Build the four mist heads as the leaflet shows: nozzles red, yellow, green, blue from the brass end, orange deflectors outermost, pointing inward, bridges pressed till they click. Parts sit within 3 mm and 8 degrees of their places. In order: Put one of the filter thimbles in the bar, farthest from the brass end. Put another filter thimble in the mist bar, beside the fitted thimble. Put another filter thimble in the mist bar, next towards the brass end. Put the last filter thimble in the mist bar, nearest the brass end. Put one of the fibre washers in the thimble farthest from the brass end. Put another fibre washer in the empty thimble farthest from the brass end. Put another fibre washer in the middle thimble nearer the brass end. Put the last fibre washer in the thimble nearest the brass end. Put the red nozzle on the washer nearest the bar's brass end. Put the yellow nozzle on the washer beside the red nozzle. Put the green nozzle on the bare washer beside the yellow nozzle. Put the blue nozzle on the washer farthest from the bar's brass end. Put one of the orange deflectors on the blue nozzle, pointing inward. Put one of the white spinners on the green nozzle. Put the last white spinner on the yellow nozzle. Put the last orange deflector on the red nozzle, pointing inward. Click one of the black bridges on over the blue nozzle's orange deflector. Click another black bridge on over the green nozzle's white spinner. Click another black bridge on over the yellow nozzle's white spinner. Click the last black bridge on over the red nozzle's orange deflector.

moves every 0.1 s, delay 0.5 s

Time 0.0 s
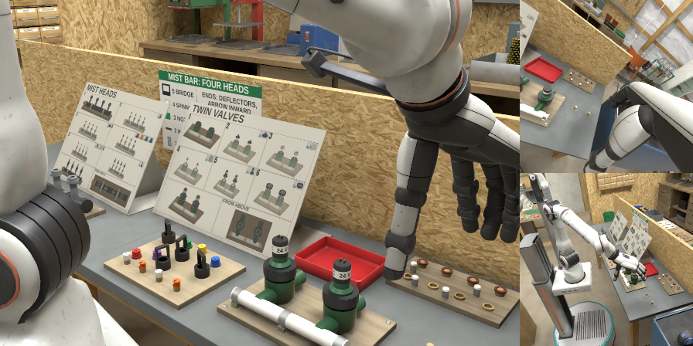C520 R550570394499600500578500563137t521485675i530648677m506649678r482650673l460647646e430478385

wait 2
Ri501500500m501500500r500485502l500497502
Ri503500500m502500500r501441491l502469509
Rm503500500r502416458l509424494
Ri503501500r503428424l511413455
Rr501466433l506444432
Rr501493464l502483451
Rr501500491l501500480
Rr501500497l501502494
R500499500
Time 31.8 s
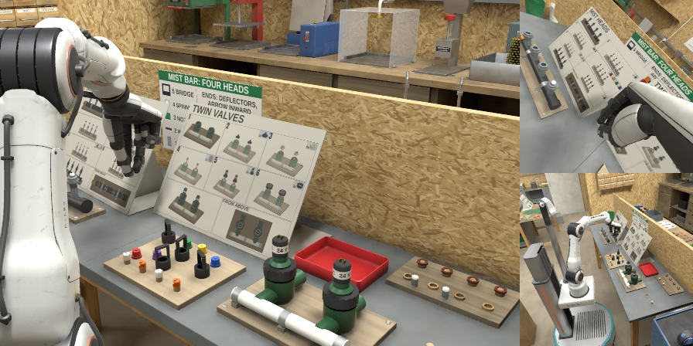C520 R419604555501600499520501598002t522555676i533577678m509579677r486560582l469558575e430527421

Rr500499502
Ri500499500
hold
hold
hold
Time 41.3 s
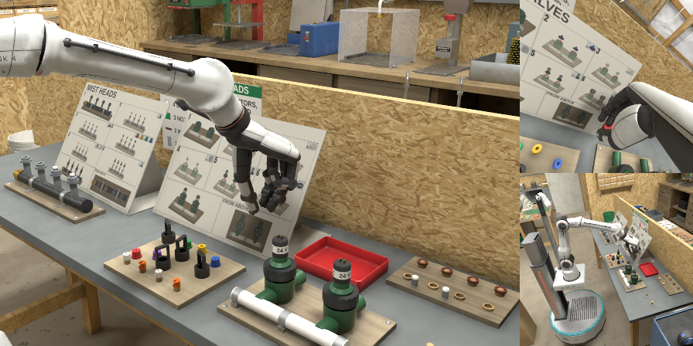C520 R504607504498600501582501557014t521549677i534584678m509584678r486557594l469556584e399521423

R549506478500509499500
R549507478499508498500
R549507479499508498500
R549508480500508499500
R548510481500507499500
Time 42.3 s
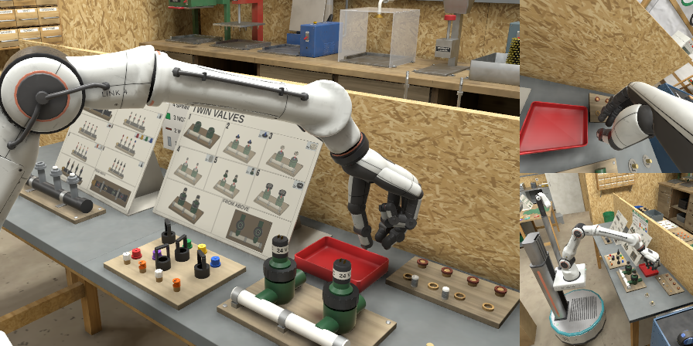C520 R558614479497600501596502529014t521549677i534584678m509584678r486557594l469556584e434537430

R515513496
R506509499
R501504501
hold
R499499501
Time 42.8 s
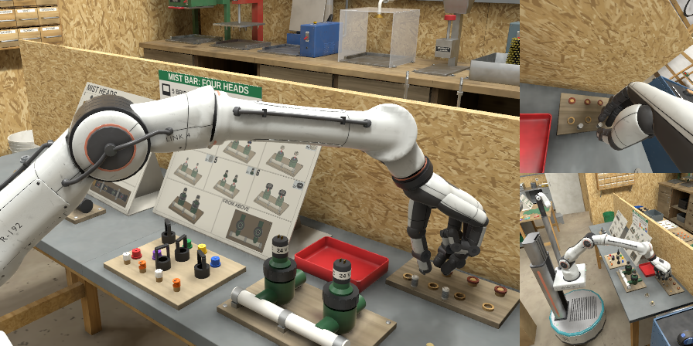C520 R580623470498600501597502525014t521549677i534584678m509584678r486557594l469556584e452553430

hold
hold
hold
hold
R498499501
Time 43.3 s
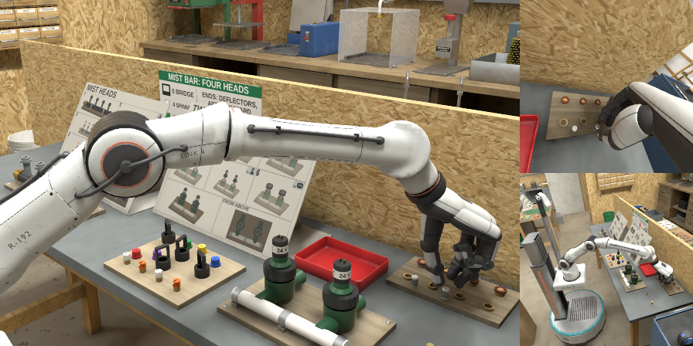C520 R583626469499600501597501524014t521549677i534584678m509584678r486557594l469556584e453555430

hold
hold
hold
hold
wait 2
R498507502
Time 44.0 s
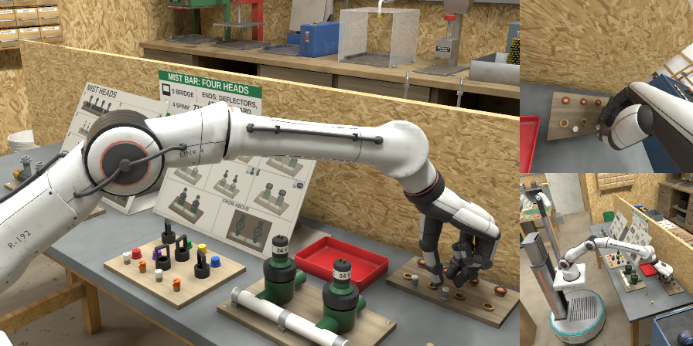C520 R583626469499600501597501524014t521549677i534584678m509584678r486557594l469556584e453555430

R498514504
R498515503
R499509501
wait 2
R499499499
Rt500506499i500495500m500496500
hold
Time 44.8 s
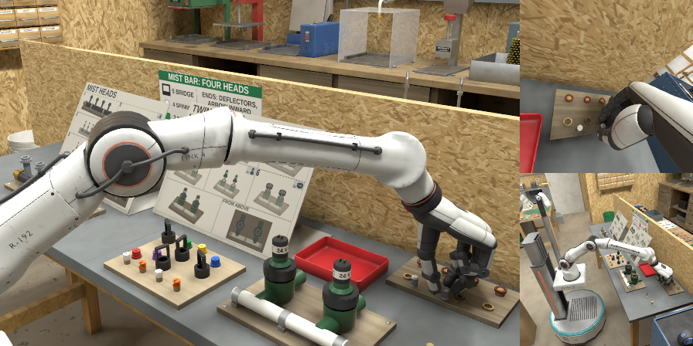C520 R583632470499600500597501524014t521549677i534584678m509584678r486557594l469556584e453555431

Rt500506500i499495500m500496500
Rt500504500i499494500m500495500
Rt500498500m500495500
Rt500502499i500498499m500499499l501500500
Rt501508497i499499498m500499498r500500497l501500497
Rr500500496l501501496
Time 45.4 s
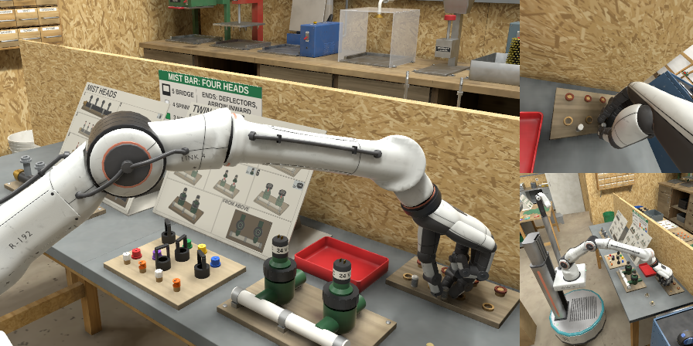C520 R583633470499600501597501524005t521554677i534579678m509580678r486557594l469556584e453555431

Ri500498499m500498499r500500496
Rr500500496l501501496
Rt500505499r500500496
Ri499497499r500500496l500501497
Rm499496499r499501496l500501497
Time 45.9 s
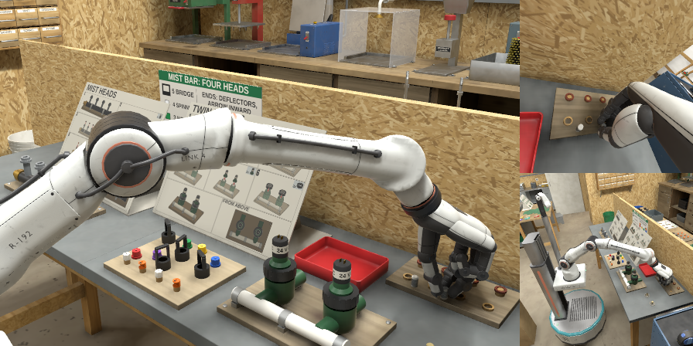C520 R583633470499600501597501524003t521555676i533578678m509579677r486557591l470556582e453555431

R499496500
R499491500r499501497l500501497
R491485500
R477480501t500506498r500502498
R463478504500499500500
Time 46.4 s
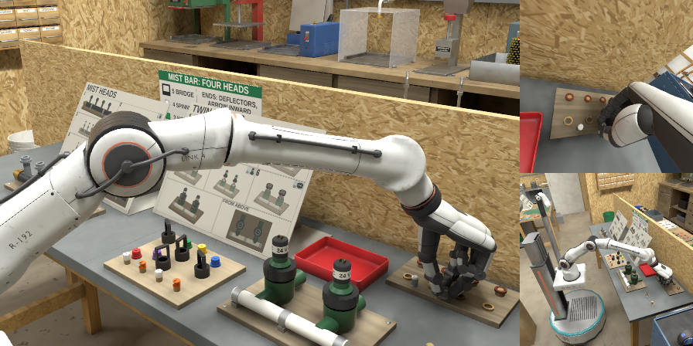C520 R583633470499600500597501524002t521555676i534578678m509579678r486557585l470558577e453555431

R454479508500498500500
R449482513500497500500
R448484517499496501500
R448486519499495501500
R449488521500494501500
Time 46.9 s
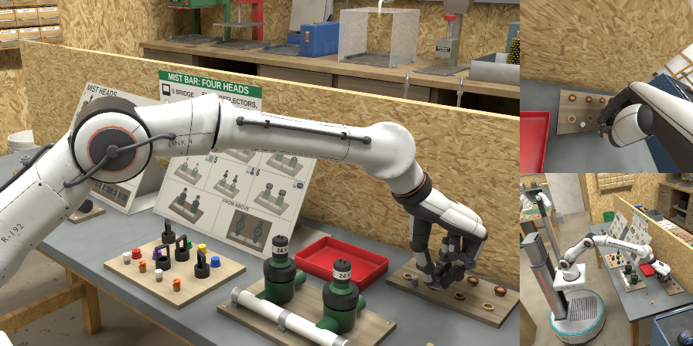C520 R574625471500600501597500525002t521556676i534578678m508579678r486559582l469559574e445546430

R449489523500493502500
R450490524500492502500
R450490524500492501500
R450490524500492501500
R450491525500493502500
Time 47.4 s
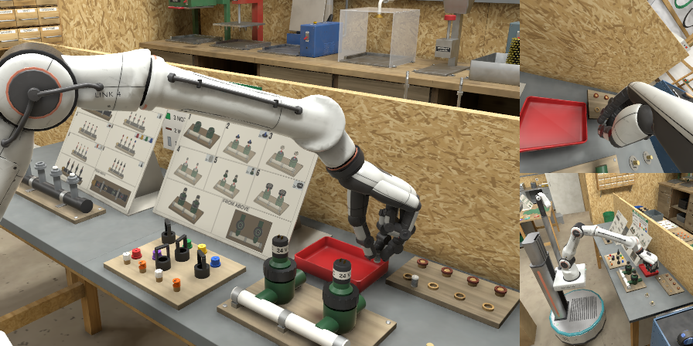C520 R547617481502600501595498532002t521556676i534578678m508579678r486559582l469559574e422529428

R449492526500492502500
R450493526500492501500
R450493527500492501500
R451493527501492501500
R450493527501492502500
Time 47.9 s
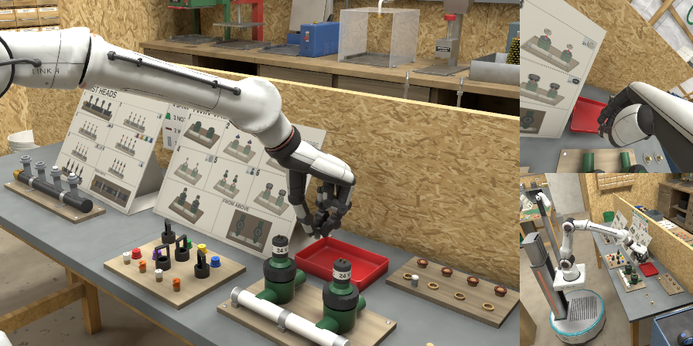C520 R520612494501600501589498545002t521556676i534578678m508579678r486559582l469559574e405522425

R450494527500492502500
R450495528500492501500
R450494528501493501500
R451495528501493501500
R451495528500492501500
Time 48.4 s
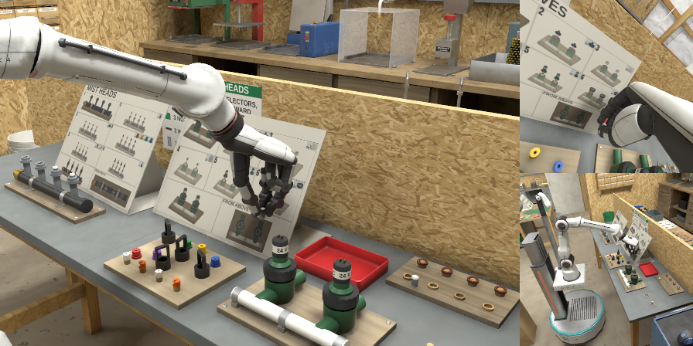C520 R494608509502600501582498557002t521556676i534578678m508579678r486559582l469559574e392520420

R450496528500492501500
R450495529501492501500
R451496529501492501500
R452496529501492502500
R451496529500492502500
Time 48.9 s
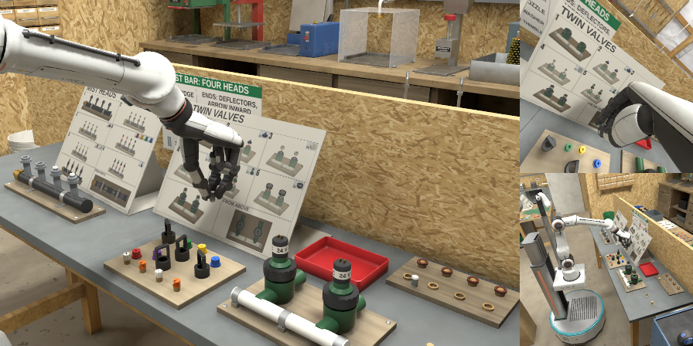C520 R467606525502600501573498568002t521556676i534578678m508579678r486559582l469559574e386519416

R452497529500492501500
R452497529501492501500
R451497529501492501500
R451497529501492501500
R453498528501493501500
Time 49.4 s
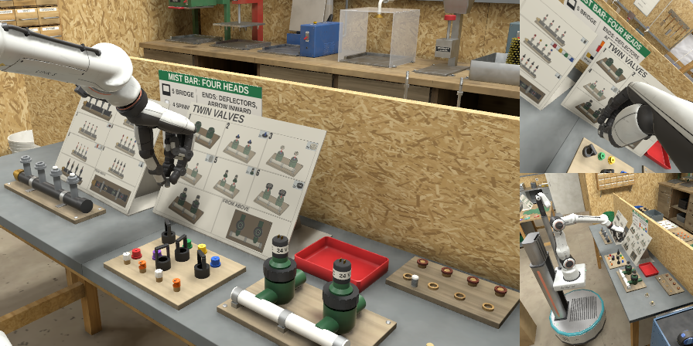C520 R441604541502600501563498578001t521556676i534578678m508579678r486559582l469559574e385519417

R452498529501493501500
R452498529501492501500
R453499529501492501500
R453499529501492501500
R453499529501492501500t499505499m500496498r500501499
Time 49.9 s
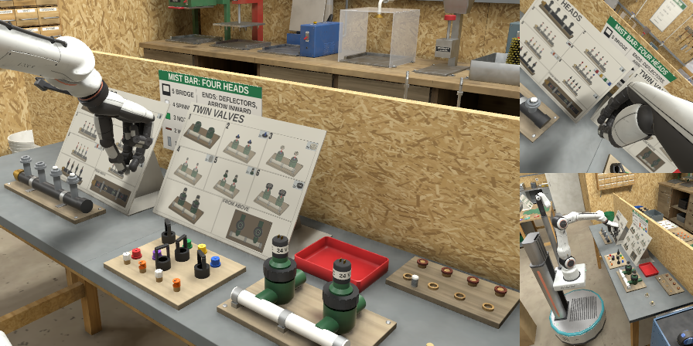C520 R415603557502600502551497586001t521556676i534578678m508579678r486559582l469559574e385520424

R453500529501493501500
R452501530501493501500
R453501529501494500500t500505499i499498500r499500500
R454502529502495501500t500505498m500497498
R455503528502496501500
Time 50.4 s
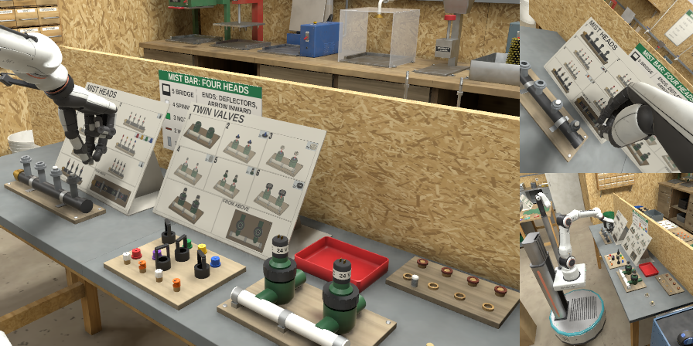C520 R389602574502600502538497592002t521556676i534578678m508579678r486560582l469559574e383522437

R456505527
R462507524501499501500
R472508518
R483507511
R492505505
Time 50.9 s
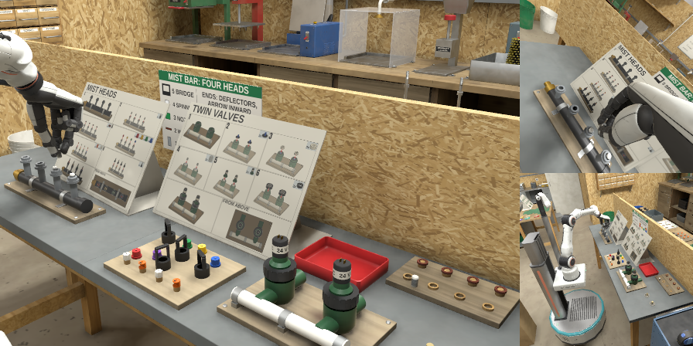C520 R364604590502600502529497596002t521555676i533577678m509579677r485560581l469559574e376529454

R497503501t500504499i500498499m500497499
Rt500503499m500498499r500500501l501499501
Rr500500502l501499502
R501499499i500499500
Rr500500502l500500502
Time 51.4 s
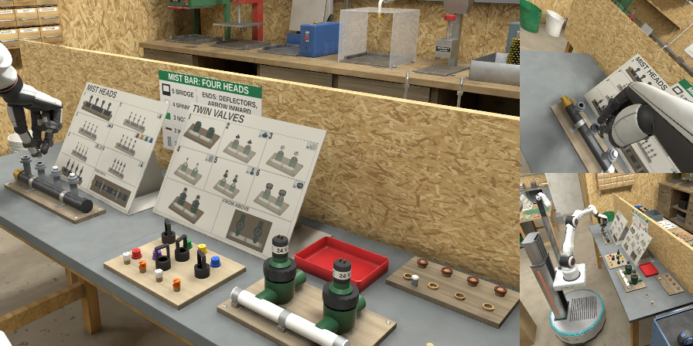C520 R350608599502600503528497596002t521555676i533577678m509579677r485560581l469559574e371536464

hold
hold
R501500498
R502500498
hold
